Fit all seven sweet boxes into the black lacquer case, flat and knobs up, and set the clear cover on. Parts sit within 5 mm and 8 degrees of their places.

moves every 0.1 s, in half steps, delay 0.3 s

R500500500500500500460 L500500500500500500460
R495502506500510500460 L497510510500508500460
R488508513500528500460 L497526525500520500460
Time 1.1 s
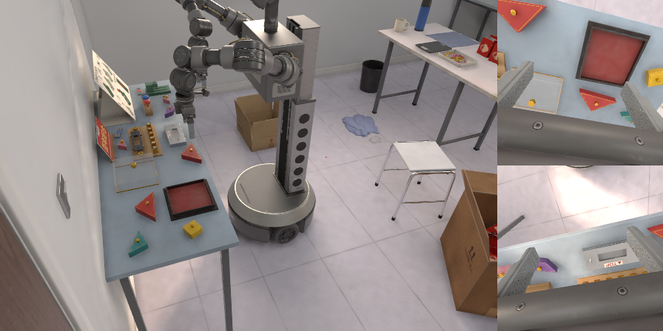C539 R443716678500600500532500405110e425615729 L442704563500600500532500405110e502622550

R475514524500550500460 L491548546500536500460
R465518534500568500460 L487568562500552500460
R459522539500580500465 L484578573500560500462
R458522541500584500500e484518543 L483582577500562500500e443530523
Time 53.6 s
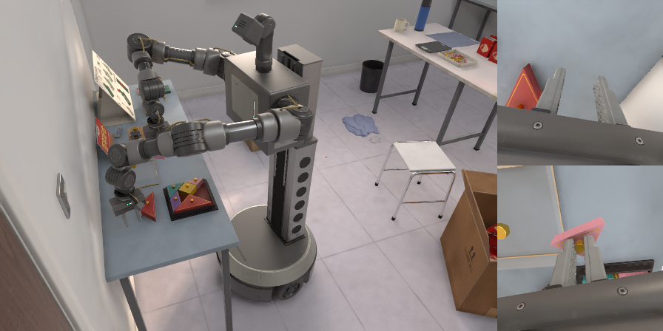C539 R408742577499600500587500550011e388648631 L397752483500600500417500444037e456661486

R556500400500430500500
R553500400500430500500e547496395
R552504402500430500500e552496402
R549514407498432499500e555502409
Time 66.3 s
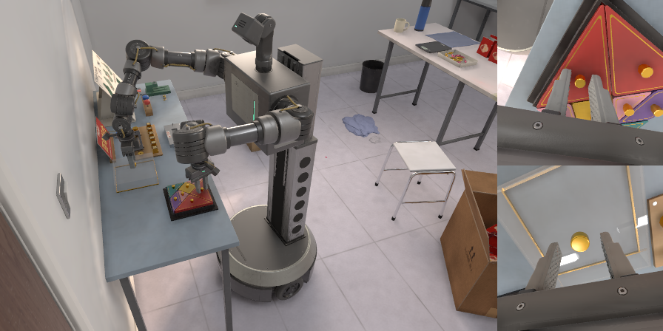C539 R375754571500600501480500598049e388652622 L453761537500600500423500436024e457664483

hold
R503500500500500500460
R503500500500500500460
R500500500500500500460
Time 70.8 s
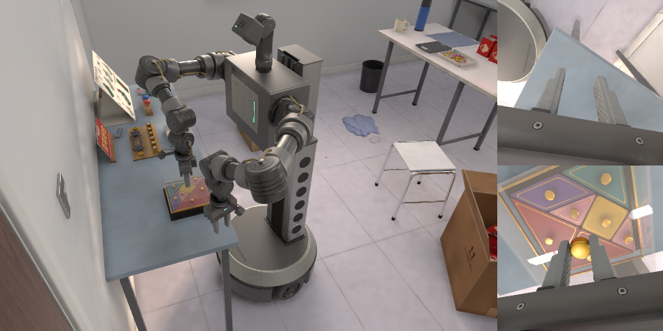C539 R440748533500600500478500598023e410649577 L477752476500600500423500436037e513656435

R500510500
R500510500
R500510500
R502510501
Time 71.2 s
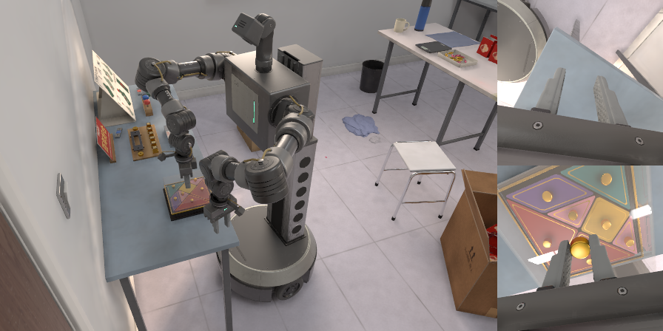C539 R440750533500600500478500598023e409651577 L477752476500600500423500436037e513656435

R502510501
R500510500
R500508500
R500506500
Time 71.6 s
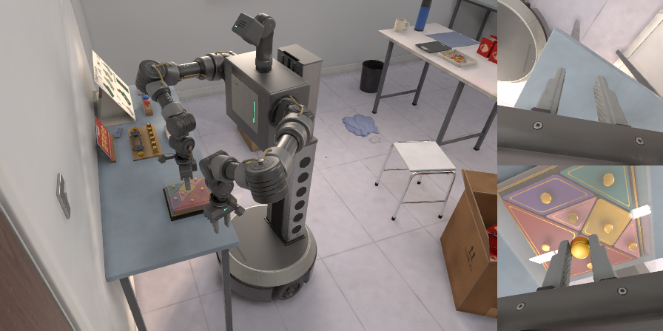C539 R440753533500600500478500598023e409653576 L477752476500600500423500436037e513656435

hold
R500500500
hold
hold
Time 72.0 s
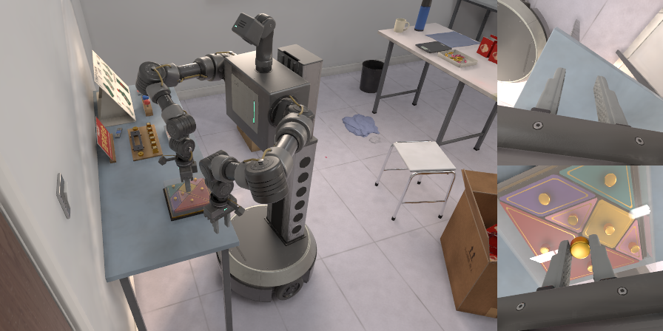C539 R440755533500600500478500598023e409655576 L477752476500600500423500436037e513656435

R500500500500500500512
hold
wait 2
R500492507500500500535
R501474518
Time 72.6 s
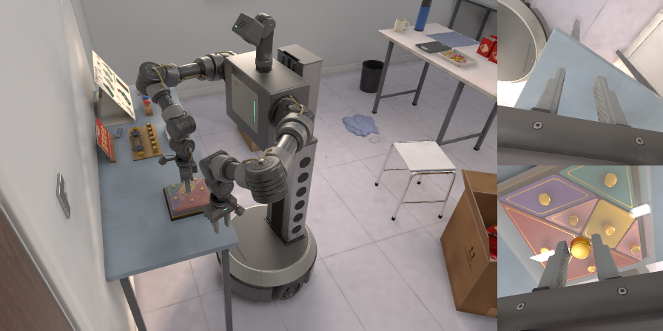C539 R440755533500600501478500598035e409655576 L477752476500600500423500436037e513656435

R500452534
R501432550
R500422564
R502420568500500500500e485426558
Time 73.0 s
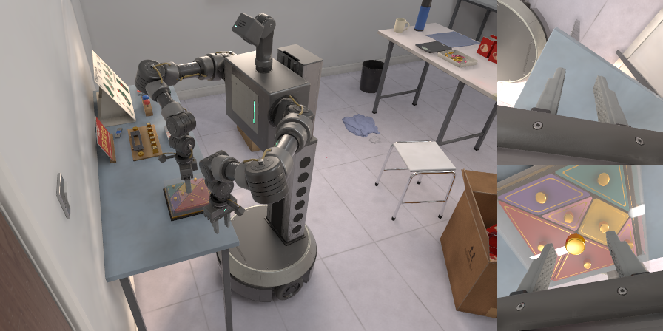C539 R440751535500600500478500598069e409653577 L477752476500600500423500436037e513656435

R502422568e488428561
R502426566
R501436556
R501452543
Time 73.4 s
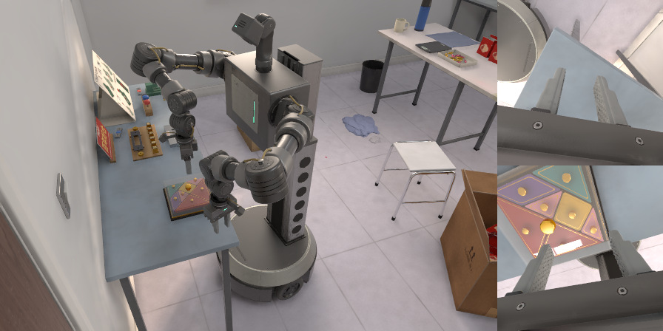C539 R440736548500600500478500598070e405641587 L477752476500600500423500436037e513656435

R500470527
hold
hold
hold
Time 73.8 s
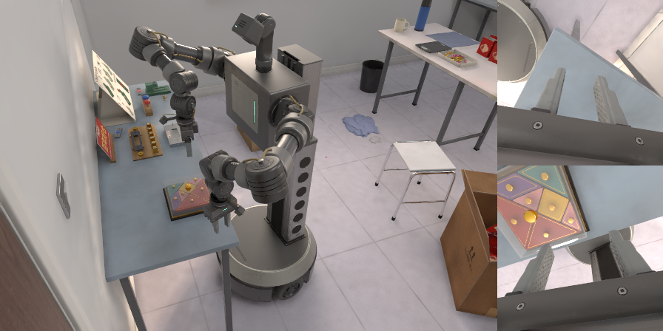C539 R441724558500600500478500598070e403630599 L477752476500600500423500436037e513656435

hold
hold
hold
hold
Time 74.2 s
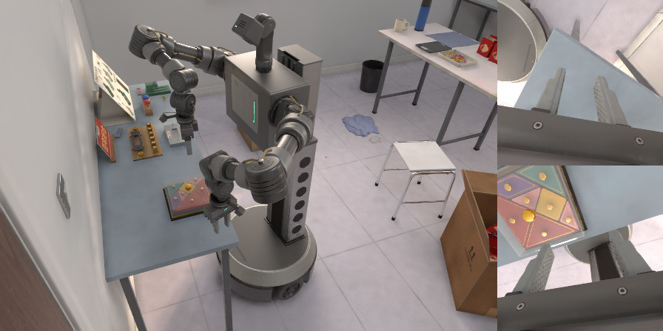C539 R440723559500600500478500598070e403628600 L477752476500600500423500436037e513656435

hold
hold
hold
hold
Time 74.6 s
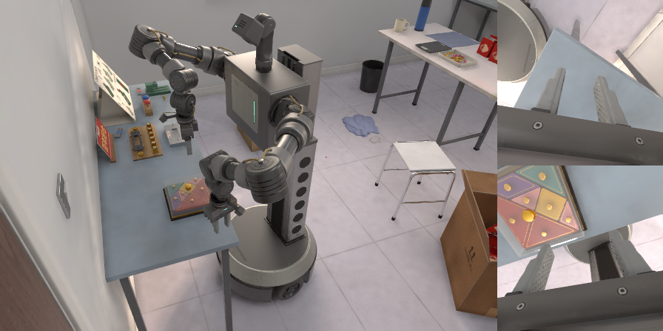C539 R440723559500600500478500598070e403629600 L477752476500600500423500436037e513656435

hold
hold
hold
hold
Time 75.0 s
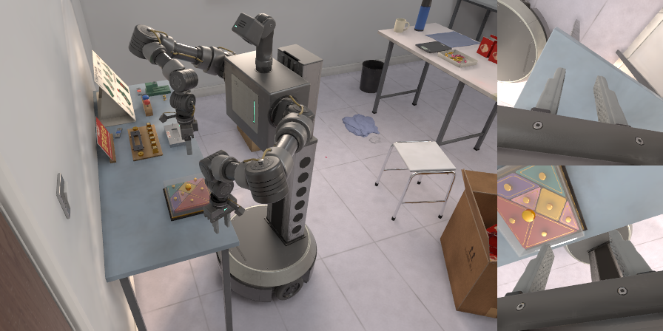C539 R440723559500600500478500598070e403629600 L477752476500600500423500436037e513656435

done
